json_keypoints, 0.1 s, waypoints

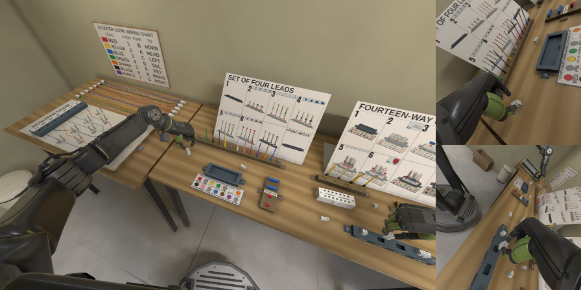R 294 -490 868, 2 1 -100, 30 95 1, 5, tips 16 33 124, 15 61 126, 7 44 66, -10 42 58, -21 41 53. L 582 189 854, -1 0 -100, -53 85 0, 13, tips 15 -27 125, 15 -66 125, 7 -44 74, -10 -40 66, -21 -39 60. Base. Head 6 49. Camera 100 6 1427, 66 7 -75, 10 -99 0
{"right": {"points": [291.5, -490.9, 988.1, 289.9, -501.9, 867.9, 297.3, -478.4, 868.2], "thumb": [16.5, 33.1, 124.4], "index": [15.4, 60.9, 125.7], "middle": [6.8, 44.5, 66.1], "ring": [-9.6, 41.6, 58.2], "little": [-21.2, 40.5, 52.8]}, "left": {"points": [582.7, 189.6, 974.0, 573.2, 202.9, 854.0, 590.6, 175.2, 854.0], "thumb": [14.9, -27.1, 124.5], "index": [15.1, -66.0, 125.3], "middle": [6.5, -43.8, 74.1], "ring": [-9.9, -40.1, 65.9], "little": [-21.5, -39.0, 59.7]}, "base": [0.0, 0.0, 0.000], "head": [0.104, 0.850]}

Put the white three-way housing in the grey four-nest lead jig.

{"right": {"points": [289.8, -494.5, 974.3, 288.5, -503.6, 854.2, 294.4, -484.5, 854.4], "thumb": [17.1, 38.4, 123.1], "index": [16.7, 54.3, 123.7], "middle": [6.7, 44.5, 65.3], "ring": [-9.9, 41.2, 57.6], "little": [-21.0, 40.4, 52.8]}, "left": {"points": [582.6, 189.6, 973.7, 573.5, 202.8, 853.7, 590.9, 175.3, 853.8], "thumb": [15.4, -26.6, 123.7], "index": [14.6, -66.6, 125.3], "middle": [6.5, -43.4, 74.6], "ring": [-9.9, -40.4, 66.4], "little": [-21.0, -39.0, 60.1]}, "base": [-0.3, 0.3, 0.000]}
